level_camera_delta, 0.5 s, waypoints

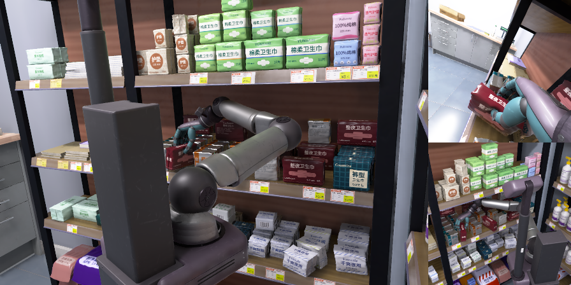R -151 352 1311, -35 93 -10, -80 -24 54, 25, tips 16 27 124, 21 67 125, 4 66 125, -13 64 122, -28 64 110. Base. Camera 1330, -2 25 97, 100 7 0

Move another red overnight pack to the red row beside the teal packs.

R500483500500500500486t499502500i500498499m500499500r501496499l500498500 B500500500
